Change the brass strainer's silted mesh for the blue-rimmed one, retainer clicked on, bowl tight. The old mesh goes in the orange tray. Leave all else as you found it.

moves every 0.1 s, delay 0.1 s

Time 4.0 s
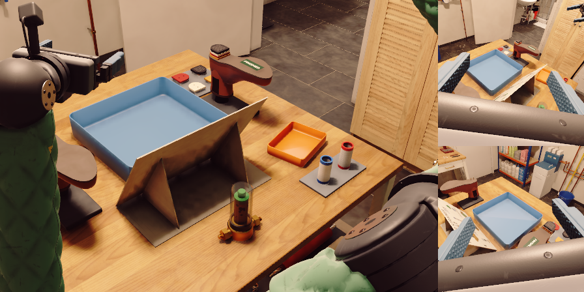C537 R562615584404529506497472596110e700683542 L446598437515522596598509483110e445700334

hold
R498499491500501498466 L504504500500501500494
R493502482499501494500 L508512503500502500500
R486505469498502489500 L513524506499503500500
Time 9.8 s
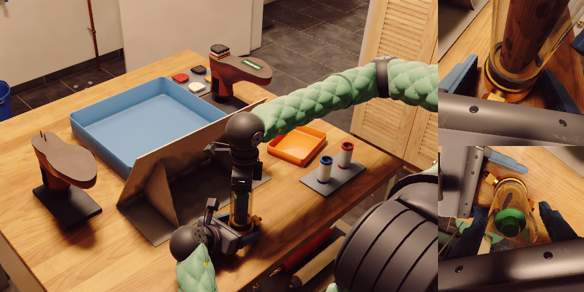C537 R516724482500600500512500599062e618675555 L517747484561542567574500433069e517754329

R501499500500500500460 L501499499500500500460
R501499500500501500490 L501499499500500500490
R501499500500501500490 L501499499500500500490
R501499500500499500490 L501499499500500500490
R501499500500493500500
R501499500500484500500 L501500499
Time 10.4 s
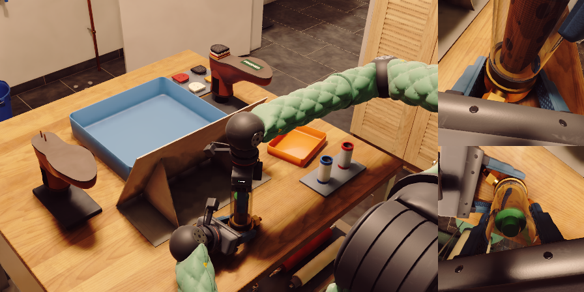C537 R516724482500600500511500599056e618674555 L517747484560542568575500433068e517754329

R501498500500474500500
R500498500500465500500
R500498499500455500500
R501498499500446500500
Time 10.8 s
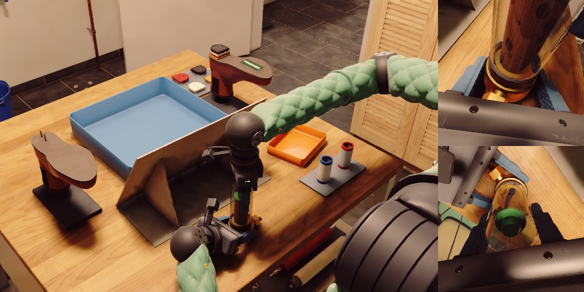C537 R516724482500600500472500596056e617670556 L518747484560542568575500434068e517754329

R501498499500442500500
R501498499500443500500e495480505
R501498499500443500500
R501498499500443500500
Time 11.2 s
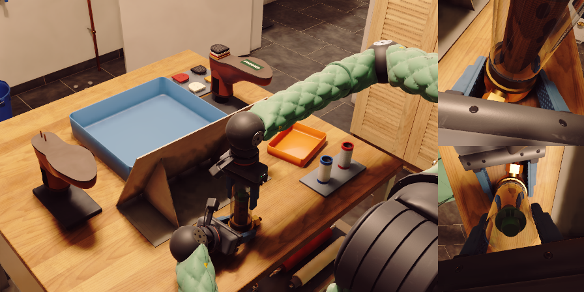C537 R516724483500600500410500544056e616661559 L518747484560542568574500433068e517754329

R501498498500442500500
R502498498500443500500
R502498498500443500500
R502499499500442499500e494482502
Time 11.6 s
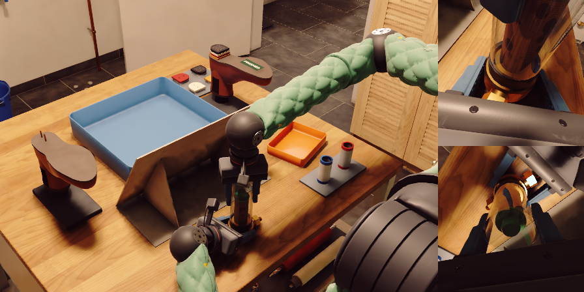C537 R516724483499600500412499453056e614655560 L518747484560542568574501433068e517754329

R502499499500443499500
R502499499500442499500
R503499499500444499500
R503499499500444499500
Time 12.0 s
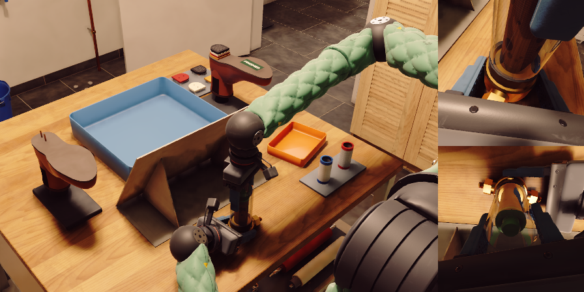C537 R516724482500600500465500406056e612647561 L518747484560542568574500433068e517754329

R503499499500442499500
R503499500501446499500e493485500
R503499500501466499500
R503499500501486499500
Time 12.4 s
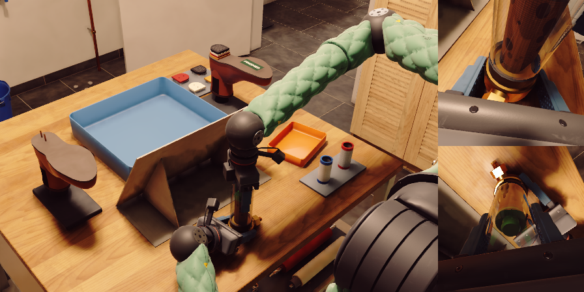C537 R516724482499600500541500409056e610642561 L518747484560542568574500433068e517754329

hold
hold
R503499500500501499514
hold
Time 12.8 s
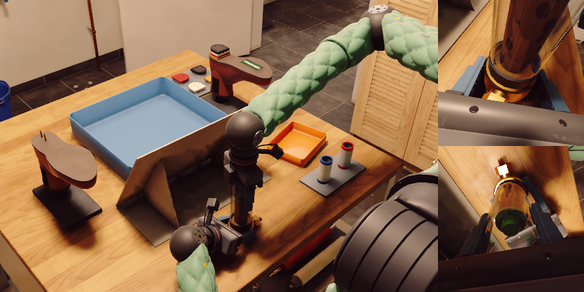C537 R516724482499600500546500411056e610642561 L518747484561542568574500433068e517754329

hold
R501498500501500500500
R500498500501504500500
R500499500500523500500
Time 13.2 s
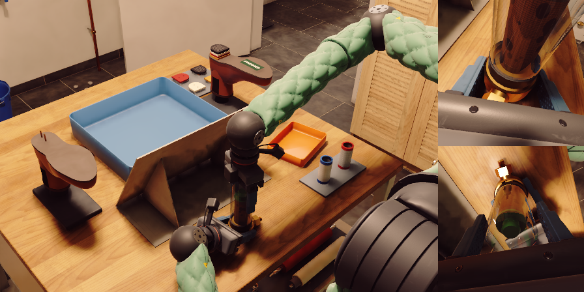C537 R516724482500600500544500410070e610642561 L518747484561542567574500433068e517754329

R500499499500543500500
R501499499500554500500
R501499499500555500500
R501499500500556500500e504514499
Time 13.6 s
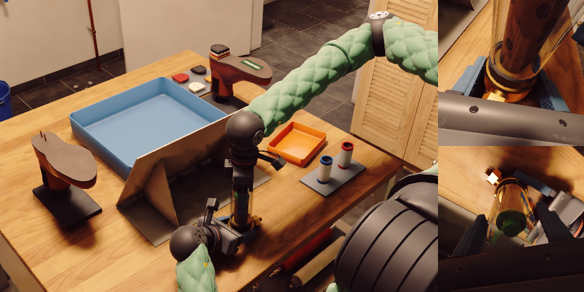C537 R516724482500600500475500403070e612648561 L518747484561542567574500433068e517754329

R501499499500556500500
R501499499500557500500
R501499499500555501500
R500499500501556500500
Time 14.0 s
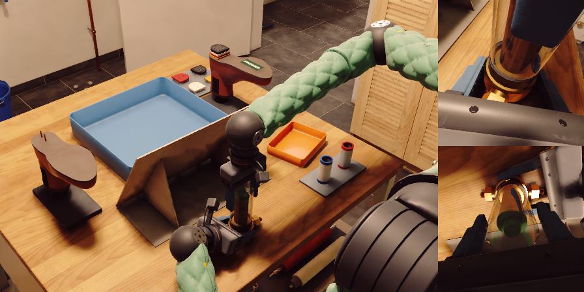C537 R516724482500600500412500452070e614654560 L518747484561542567574500433068e517754329

R500499499500556500500
R500499499500556500500
R501499499500557500500
R501499499501557500500e503516497
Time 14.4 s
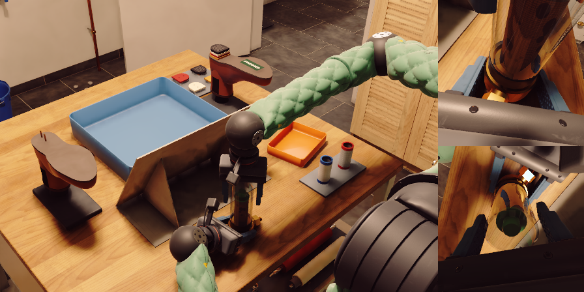C537 R516724482501600500409501541070e615661559 L518747484561542567574500433068e517754329

R501499499501556501500
R501499499500555501500
R501499499500555500500
R500499499500557500500
